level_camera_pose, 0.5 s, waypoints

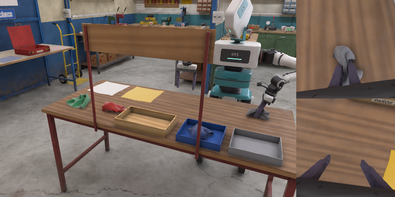R 265 570 1559, 0 100 0, -90 0 43, 102. L 721 706 1388, -28 95 13, 43 0 90, 14. Base. Camera 1523, 0 39 92, 100 0 0
R566643640500600500410500543102 L680677597472595513543500590014 B500500500

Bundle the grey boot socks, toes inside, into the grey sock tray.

L680669596472595513542500591024
